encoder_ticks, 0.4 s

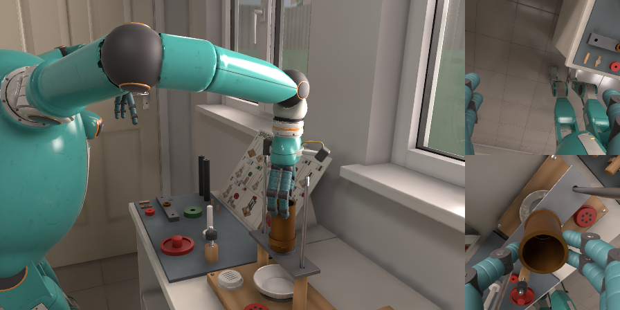R joints 80 103 -80 91 -74 78 -29, 398 -551 219, 0 1 -100, -84 -55 0, 41, tips 0 -30 145, 12 29 147, -12 28 147. L joints 86 80 -55 127 -75 95 -22, 358 234 287, 0 0 -100, 0 -100 0, 126, tips 0 75 145, 12 -74 147, -12 -74 147. Torso joints 472. Base. Camera -101 -1084 521, 55 79 -27, 82 -57 1
2960,3225,1132,3078,1208,2930,1714,41,0,-30,145,12,29,147,-12,28,147,3027,2958,1419,3490,1191,3134,1802,126,0,75,145,12,-74,147,-12,-74,147,472,0,0,2048

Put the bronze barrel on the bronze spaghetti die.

2946,3223,1127,3085,1205,2909,1718,27,0,-8,138,12,12,142,-12,11,142,3026,2959,1418,3490,1191,3134,1801,126,0,75,145,12,-74,147,-12,-74,147,472,0,0,2048
